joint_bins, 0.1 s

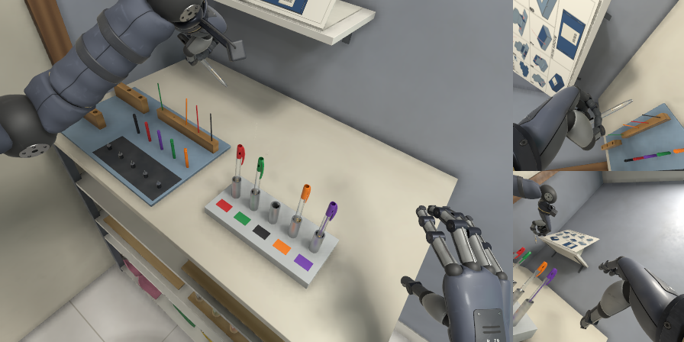R joints 10 61 -38 94 26 37 29, 542 -253 181, 68 60 -42, 32 28 91, 96, tips 15 -12 123, 21 106 124, 4 106 125, -13 107 122, -28 104 102. L joints 43 16 -28 102 -10 -104 15, 615 243 256, 7 46 -89, -98 -11 -14, 0, tips 17 -39 105, 19 -50 107, 7 -45 64, -10 -42 57, -21 -41 52. Torso joints 815. Base. Camera 214 -182 553, 58 38 -72, 61 -79 8

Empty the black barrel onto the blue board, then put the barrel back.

128 128 128 128 128 128 128 255 128 128 128 128 128 128 128 128 128 128 128 128 128 128 128 131 127 123 129 131 127 118 0 128 128 128 128 128 128 128 128 128 128 128 128 128 128 128 128 128 128 128
